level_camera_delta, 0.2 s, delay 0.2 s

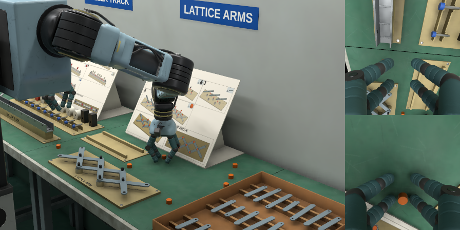R -27 646 1481, -1 100 -1, -98 -1 19, 22, tips 19 -19 131, 19 19 131, -19 19 131, -19 -19 131. L -393 531 1665, 11 99 -9, 68 0 73, 23, tips 19 20 131, 19 -20 131, -19 -20 132, -19 20 131. Base. Camera 662, 0 32 95, 100 -1 0

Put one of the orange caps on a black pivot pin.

R500500500500500500485t500509500i500492500m500492500r500508500 L500500500500500500499t500500500i500499500m500499500r500501500 B500500500
